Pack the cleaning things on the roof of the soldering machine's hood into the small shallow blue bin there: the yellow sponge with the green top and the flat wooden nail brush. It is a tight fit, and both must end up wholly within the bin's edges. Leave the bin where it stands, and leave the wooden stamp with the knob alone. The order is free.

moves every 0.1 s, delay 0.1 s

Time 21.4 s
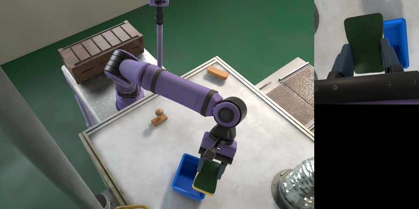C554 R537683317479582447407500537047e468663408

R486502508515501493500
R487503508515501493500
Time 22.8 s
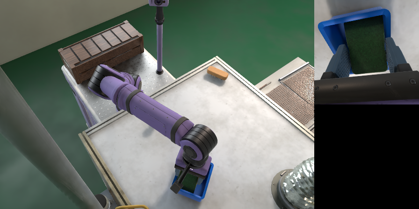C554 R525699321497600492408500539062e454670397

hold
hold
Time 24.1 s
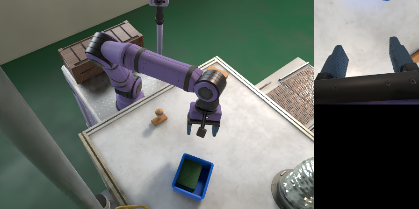C554 R536689356498598480400500508074e450655422

R518496551493482500500e485497512
R518497551494482499497e484500504
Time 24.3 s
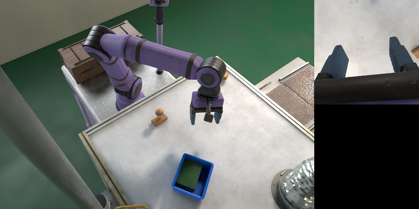C554 R541688370502596474400500491074e448653428

R517498550494482498500e486500505
R517498551494482498500e489500505
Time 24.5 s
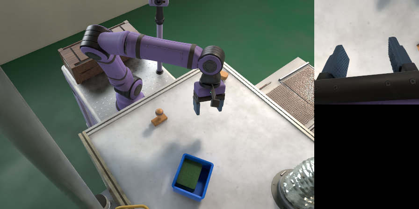C554 R545687380507595470403500477071e445653429

R518498551494481498500e491501501
R518498551495481498500e494502498
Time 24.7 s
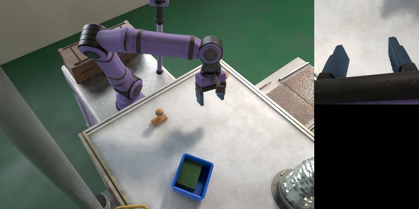C554 R549687392513593466407500464071e442652431

R518499551495482497500e496502496
R519500551495482496500e498502496
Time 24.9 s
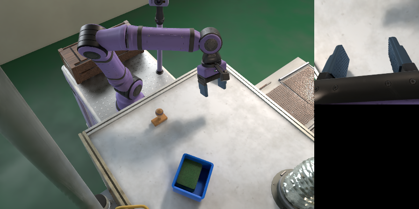C554 R553687403520591465413500451071e441653430

R519501552495482496500e501501496
R518501552495482496500e503501496
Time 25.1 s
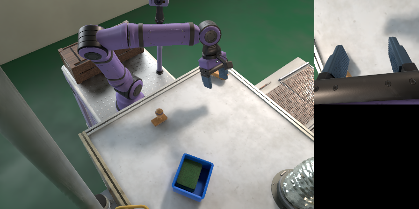C554 R557687414527589464421500439071e440653430

R518502551496481496500e505501496
R518504550496482495500e507500497
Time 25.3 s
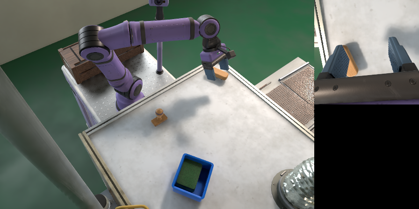C554 R560687422533587464427500432071e441653429

R515507543497485495500
R511508532498488497500
